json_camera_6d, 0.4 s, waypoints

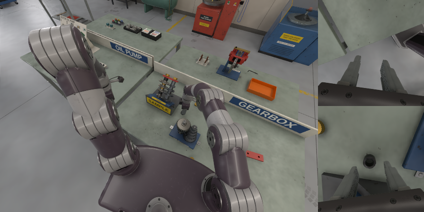R 187 27 941, 0 55 83, -19 82 -54, 56. L -264 -20 708, 0 56 83, 42 75 -51, 44. Base. Camera 1683, 0 -55 -84
{"right": {"position": [0.187, 0.027, 0.941], "rotation": [0.982, 0.159, -0.102, -0.189, 0.818, -0.543], "gripper": 0.056}, "left": {"position": [-0.264, -0.020, 0.708], "rotation": [0.909, -0.343, 0.236, 0.416, 0.755, -0.507], "gripper": 0.044}, "base": [0.000, 0.000, 0.000]}

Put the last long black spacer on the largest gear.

{"right": {"position": [0.188, 0.037, 0.962], "rotation": [0.982, 0.159, -0.102, -0.189, 0.819, -0.542], "gripper": 0.046}, "left": {"position": [-0.264, -0.020, 0.708], "rotation": [0.909, -0.342, 0.237, 0.416, 0.755, -0.506], "gripper": 0.044}, "base": [0.000, 0.000, 0.000]}
